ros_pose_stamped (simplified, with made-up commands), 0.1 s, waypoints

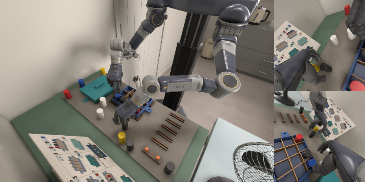R 510 -150 140, 0 1 -100, 85 52 1, 52, tips 15 13 124, 24 80 126, 7 80 126, -10 41 63, -22 40 56. L 625 2 97, -1 0 -100, -86 51 1, 55, tips 15 -12 124, 24 -82 125, 6 -82 125, -10 -40 66, -22 -39 60. Base. Camera 888 269 656, -57 -43 -70, -62 79 2
right_pose: {position: {x: 0.5097, y: -0.1500, z: 0.1396}, orientation: {x: -0.490, y: -0.872, z: -0.004, w: 0.000}}
right_gripper: {position: 0.0516}
right_thumb: {thumb_x: 0.0152, thumb_y: 0.0134, thumb_z: 0.1242}
right_index: {index_x: 0.0240, index_y: 0.0802, index_z: 0.1258}
right_middle: {middle_x: 0.0065, middle_y: 0.0800, middle_z: 0.1257}
right_ring: {ring_x: -0.0096, ring_y: 0.0407, ring_z: 0.0633}
right_little: {little_x: -0.0219, little_y: 0.0398, little_z: 0.0558}
left_pose: {position: {x: 0.6247, y: 0.0022, z: 0.0972}, orientation: {x: 0.497, y: -0.868, z: -0.003, w: 0.002}}
left_gripper: {position: 0.0553}
left_thumb: {thumb_x: 0.0146, thumb_y: -0.0118, thumb_z: 0.1240}
left_index: {index_x: 0.0240, index_y: -0.0822, index_z: 0.1253}
left_middle: {middle_x: 0.0060, middle_y: -0.0819, middle_z: 0.1252}
left_ring: {ring_x: -0.0100, ring_y: -0.0399, ring_z: 0.0658}
left_little: {little_x: -0.0216, little_y: -0.0386, little_z: 0.0595}
base: {forward: 0.0000, left: 0.0000, turn_left: 0.000}

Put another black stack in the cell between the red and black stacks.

right_pose: {position: {x: 0.4992, y: -0.2540, z: 0.1509}, orientation: {x: -0.495, y: -0.869, z: 0.000, w: 0.002}}
right_gripper: {position: 0.0520}
right_thumb: {thumb_x: 0.0152, thumb_y: 0.0132, thumb_z: 0.1242}
right_index: {index_x: 0.0239, index_y: 0.0804, index_z: 0.1258}
right_middle: {middle_x: 0.0065, middle_y: 0.0801, middle_z: 0.1257}
right_ring: {ring_x: -0.0097, ring_y: 0.0402, ring_z: 0.0661}
right_little: {little_x: -0.0216, little_y: 0.0406, little_z: 0.0578}
left_pose: {position: {x: 0.6267, y: -0.0002, z: 0.0955}, orientation: {x: 0.497, y: -0.868, z: 0.000, w: -0.001}}
left_gripper: {position: 0.0556}
left_thumb: {thumb_x: 0.0147, thumb_y: -0.0115, thumb_z: 0.1240}
left_index: {index_x: 0.0239, index_y: -0.0823, index_z: 0.1253}
left_middle: {middle_x: 0.0059, middle_y: -0.0821, middle_z: 0.1252}
left_ring: {ring_x: -0.0100, ring_y: -0.0399, ring_z: 0.0657}
left_little: {little_x: -0.0213, little_y: -0.0386, little_z: 0.0596}
base: {forward: 0.0002, left: -0.0002, turn_left: 0.000}
